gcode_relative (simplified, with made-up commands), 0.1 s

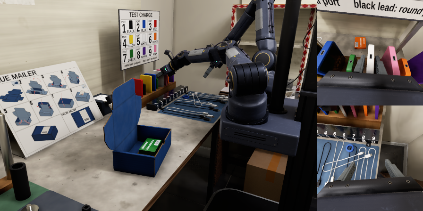R 419 -381 130, 51 14 -85, 26 -97 0, 84. L 675 -218 116, 82 3 -58, 3 -100 0, 28. Base. Camera -110 1140 469, 47 -82 -33, -87 -50 1

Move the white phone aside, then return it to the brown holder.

T2 G91 G1 X0.0 Y0.0 Z0.0 A0.0 B0.0 C0.0 S0.0
